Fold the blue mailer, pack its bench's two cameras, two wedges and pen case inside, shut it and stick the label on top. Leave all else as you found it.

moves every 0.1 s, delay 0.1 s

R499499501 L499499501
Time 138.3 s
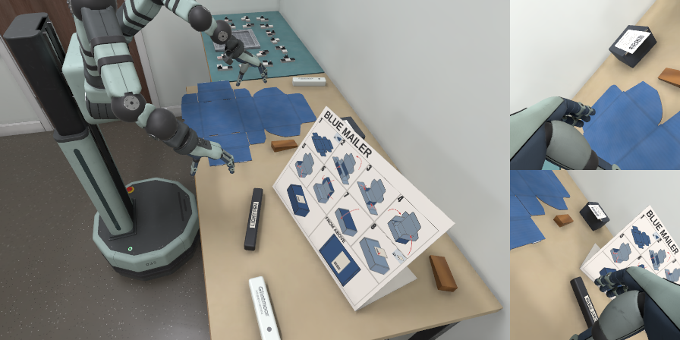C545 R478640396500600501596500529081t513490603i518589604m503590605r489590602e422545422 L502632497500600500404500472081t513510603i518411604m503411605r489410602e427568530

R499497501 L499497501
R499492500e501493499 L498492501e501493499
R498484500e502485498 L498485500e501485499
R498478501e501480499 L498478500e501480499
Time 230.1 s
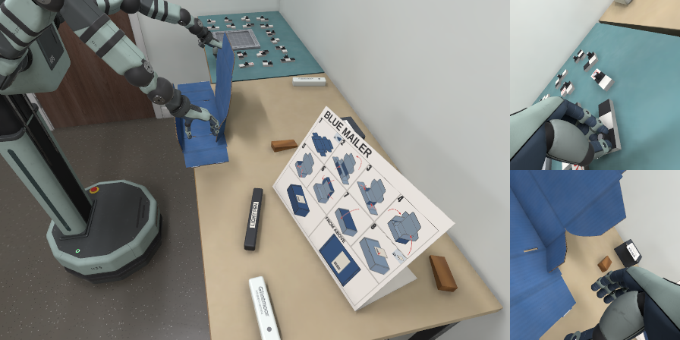C545 R464645442500600500590500543062t512502604i518577605m503577605r490577603e401540426 L463671617504600501407504464003t512469604i519451606m503456604r489460602e378592585

L499498485500490500500
L500498485500490500500e505500496
L500499485500491500500
L499500486500491501500
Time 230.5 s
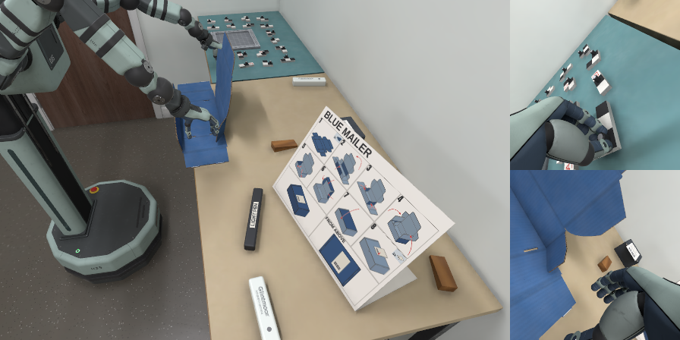C545 R464645442500600500590500543062t512502604i518577605m503577605r490577603e401540426 L463671611503600501413504451003t513469604i517451606m503456604r489460602e378590585

L500500486500491500500
L500501487501493500500t501493498i500508497
Lt500498499i500503499
L498499497500499500500t500501500i500499500m500499500
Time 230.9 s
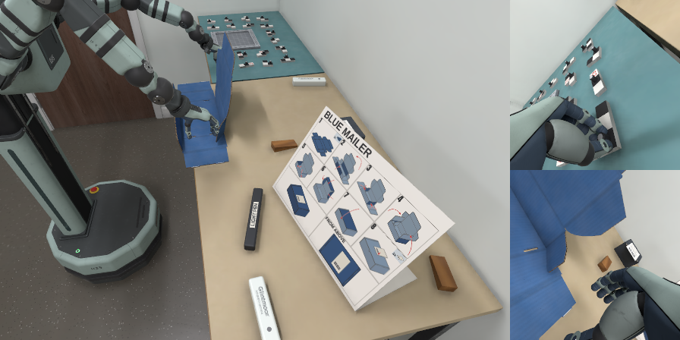C545 R464645442500600500590500543062t512502604i518577605m503577605r490577603e401540426 L464671606503600502418504442003t513469605i518451606m503456604r489460602e380590583

Lr500499500
Li499499500m500498500r500498500
Lt500501500
Lt500503500i500497500m500496500r500496500
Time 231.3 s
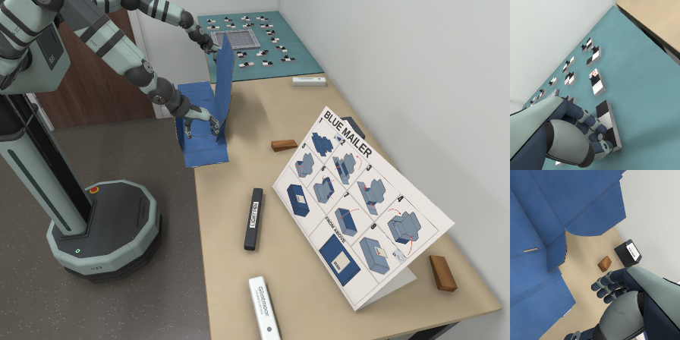C545 R464645442500600500590500543062t512502604i518577605m503577605r490577603e401540426 L464671606503600502419503442007t513471605i517449606m503455604r489459602e380589583

L499499499t500507500i500494499m500491501r500493500
Lt500508500i500492499m500489501r500490500
Lt500506500i500495499r500487500
Lt500503500i500498500r500490500
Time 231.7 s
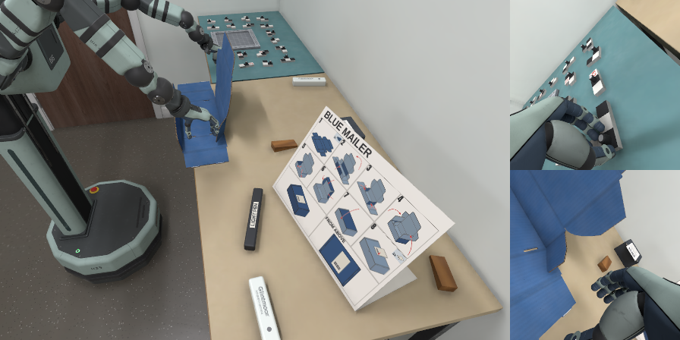C545 R464645442500600500590500543062t512502604i518577605m503577605r490577603e401540426 L464671606503600502419503442021t512478605i517443605m503445605r489451602e380590583

hold
L498497499r500497500
L499487499500502500500
L499475500500504500500
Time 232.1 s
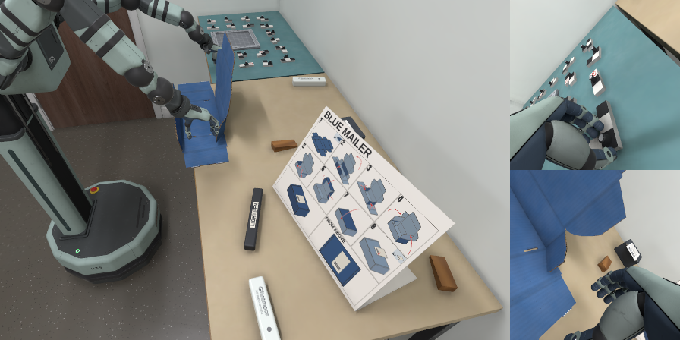C545 R464645442500600500590500543062t512502604i518577605m503577605r490577603e401540426 L464670606503600502418503442025t513479605i517442606m503443605r489442602e380589583

L498469499500504500500
L498471499500504500500
L498482499
L499494499500501500500
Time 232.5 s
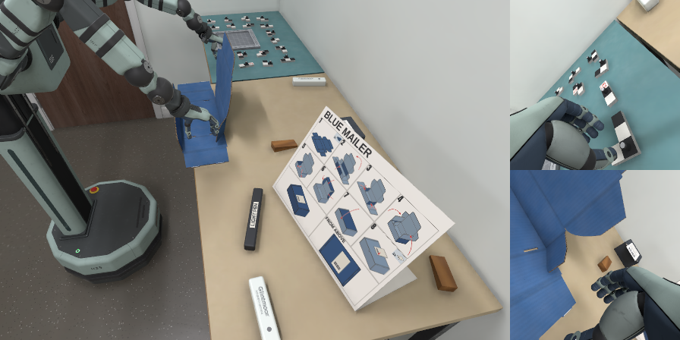C545 R464645442500600500590500543062t512502604i518577605m503577605r490577603e401540426 L464658606503600502415504447025t512480605i517442606m503443605r489442602e377582586

L499499500
hold
L496498498500501500500t500501500i500499500m500498501r500499500
L482491489500504499500t500504500i500496500m500495501r500495500
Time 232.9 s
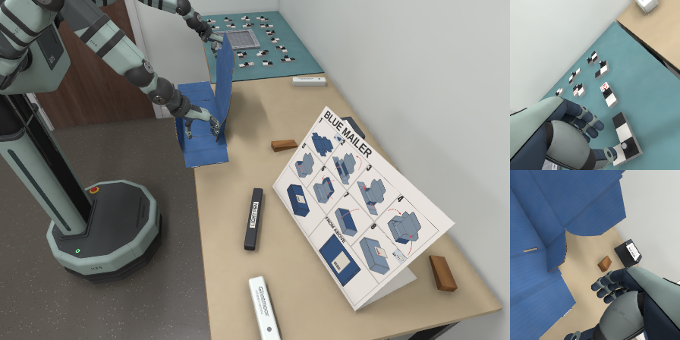C545 R464645442500600500590500543062t512502604i518577605m503577605r490577603e401540426 L464658606503600502415503448025t513480605i517442606m503443605r489442602e377581586

L467484478501508499500t500508500i500492500m500491500r500492500e467485527
L459480473501511498500t500511500i500490500m500489500r500490500
L460481471500512498500t500512500i500489500m500489500r500489500
L467484468500513500500t500512500i500489500m500489500r500489500
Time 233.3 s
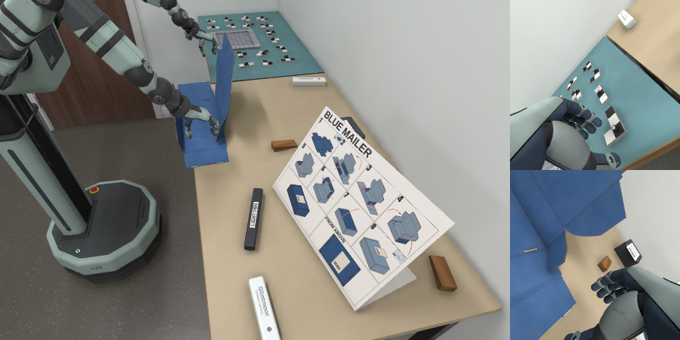C545 R464645442500600500590500543062t512502604i518577605m503577605r490577603e401540426 L450652597506600503409507459042t512488605i517433606m503433605r489433602e364575597

L476487465500515501500t500512500i500489500m500489500r500488500
L487491463500517502500t500512500i500489500m500489500r500489500
L494494461500518503500t500511499i500491500m500489500r500489500
L497495460499518503500i500493499
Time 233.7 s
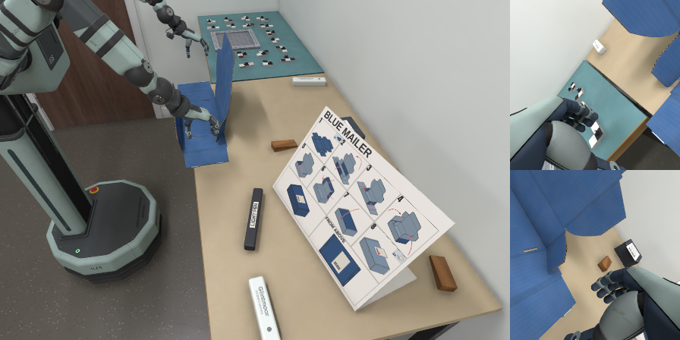C545 R464645442500600500590500543062t512502604i518577605m503577605r490577603e401540426 L441647582505600502402505482071t512503605i517419606m503419606r489418602e355572601

L498495459499519503500e509498495
L499496461500519503500
L500497465500519502500
L503498466499519501500
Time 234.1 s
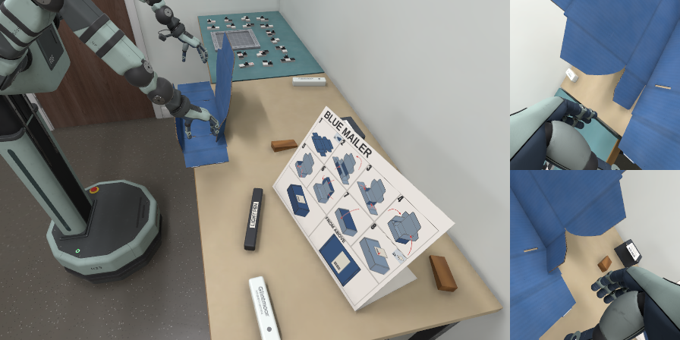C545 R464645442500600500590500543062t512502604i518577605m503577605r490577603e401540426 L441645563501600501401501514080t512508604i517417606m503414606r489413602e360570598

L505499468499519501500
L508500470500519500500
L509500471500519500500
L509501472500519500500
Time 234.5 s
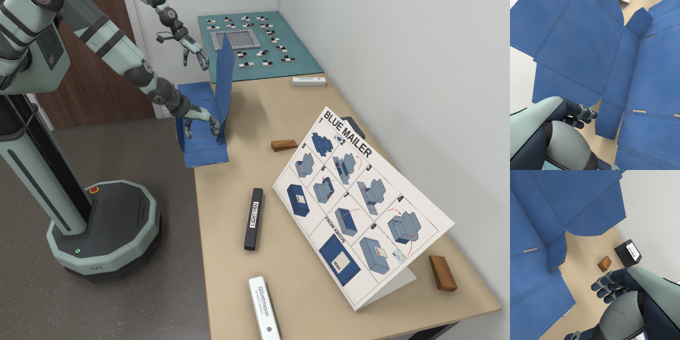C545 R464645442500600500590500543062t512502604i518577605m503577605r490577603e401540426 L443645551500600500408500539080t512508604i517417606m503414606r489413602e365569595

L509501472500519500500
L509502471500519500500
L510503469500519500500e522507481
L510504466499519500500e523508478
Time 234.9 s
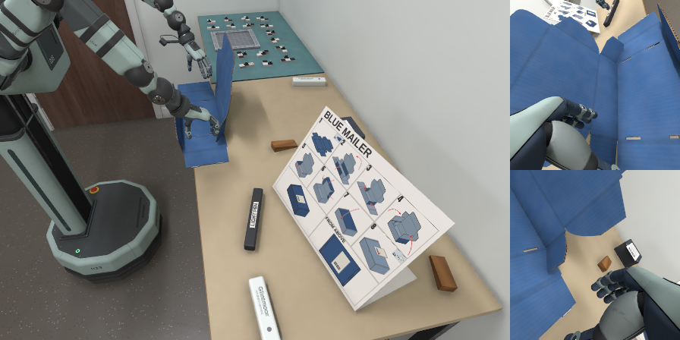C545 R464645442500600500590500543062t512502604i518577605m503577605r490577603e401540426 L448646538500600501423499564080t512508604i517417606m503414606r489413602e373568588

L510506464499519500500
L510507465500518499500
L509509467500518499500
L506519473500514500500
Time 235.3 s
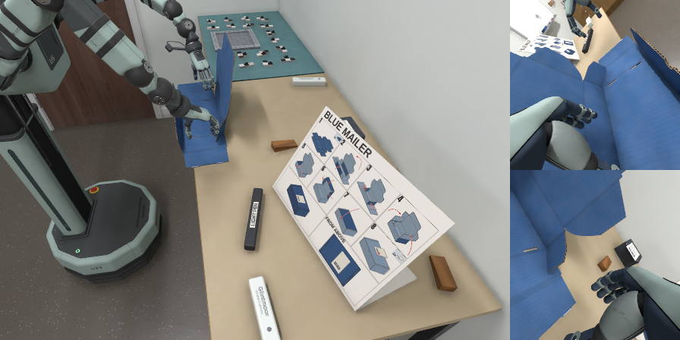C545 R464645442500600500590500543062t512502604i518577605m503577605r490577603e401540426 L453649523500600500445500583080t512508604i517417606m503414606r489413602e383571577

L505531481500509500500
L502542490
L500547497
L499541501500500499500
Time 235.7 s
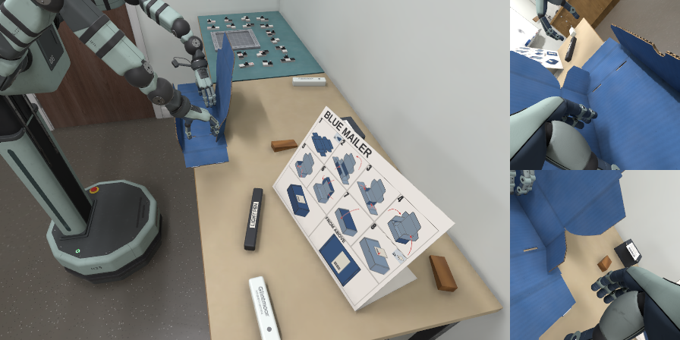C545 R464645442500600500590500543062t512502604i518577605m503577605r490577603e401540426 L455668515499600500455500589080t512508604i517417606m503414606r489413602e391583566

L498530501
L498516500
hold
Li501495499
